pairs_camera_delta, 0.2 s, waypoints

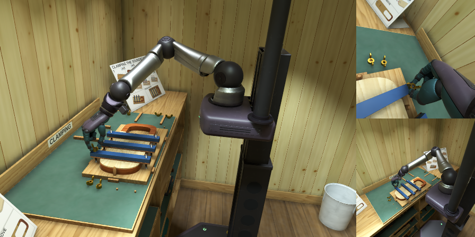R -323 110 1060, -6 92 38, -83 16 -53, 4, tips 15 33 124, 16 61 126, 7 44 66, -10 42 59, -21 41 54. Base. Camera 647, 5 -91 -41

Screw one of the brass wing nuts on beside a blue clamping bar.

position x=+2 y=+1 z=+2 grip=+2 thumb thumb_x=+0 thumb_y=-2 thumb_z=+0 index index_x=-1 index_y=+2 index_z=+0 middle middle_x=+0 middle_y=+0 middle_z=+2 ring ring_x=+0 ring_y=+0 ring_z=+2 little little_x=+0 little_y=-1 little_z=+1
